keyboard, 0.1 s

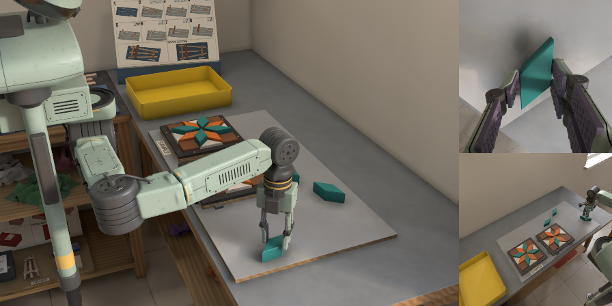R 98 828 1057, 0 100 0, 95 0 -32, 37. Base. Camera 886, -1 49 87, 100 1 0

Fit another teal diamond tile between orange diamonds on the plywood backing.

> r5 x8
